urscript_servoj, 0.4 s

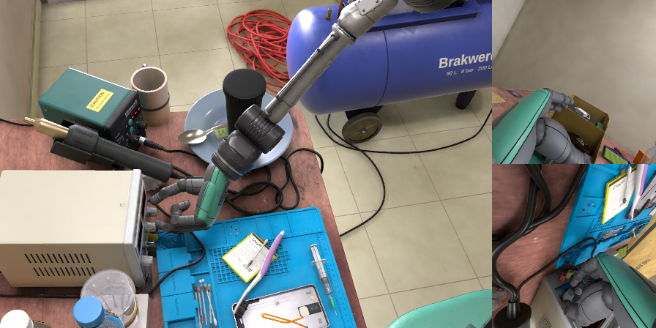R joints 3 69 -42 65 57 11 -86, 430 -642 61, 68 -68 -28, 45 68 -58, 14, tips 15 27 124, 16 67 125, 6 44 71, -10 41 64, -22 40 58. L joints 6 26 -37 92 35 15 54, 502 22 209, 42 -89 -19, -86 -32 -41, 96, tips 15 12 123, 21 -106 124, 4 -106 125, -13 -107 122, -28 -104 102. Torso joints 374. Camera 700 -223 855, -45 -39 -80, -68 73 3
servoj([0.0545, 1.2127, -0.7378, 1.1280, 0.9952, 0.1868, -1.5087]) # right
rq_move(219) # right
set_thumb([0.015, 0.027, 0.124]) # right
set_index([0.016, 0.067, 0.125]) # right
set_middle([0.006, 0.044, 0.071]) # right
set_ring([-0.010, 0.041, 0.064]) # right
set_little([-0.022, 0.040, 0.058]) # right
servoj([0.1122, 0.4589, -0.6456, 1.5996, 0.6079, 0.2683, 0.9344]) # left
rq_move(0) # left
set_thumb([0.015, 0.012, 0.123]) # left
set_index([0.021, -0.106, 0.124]) # left
set_middle([0.004, -0.106, 0.125]) # left
set_ring([-0.013, -0.107, 0.122]) # left
set_little([-0.028, -0.104, 0.102]) # left
set_torso([0.374])

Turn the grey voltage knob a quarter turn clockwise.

servoj([-0.1020, 1.1797, -0.5229, 1.1972, 1.0827, 0.1157, -1.7078]) # right
set_thumb([0.015, 0.026, 0.124]) # right
set_index([0.015, 0.066, 0.125]) # right
set_middle([0.006, 0.043, 0.074]) # right
set_ring([-0.010, 0.040, 0.066]) # right
set_little([-0.021, 0.039, 0.059]) # right
servoj([0.1116, 0.4594, -0.6452, 1.6004, 0.6080, 0.2684, 0.9343]) # left
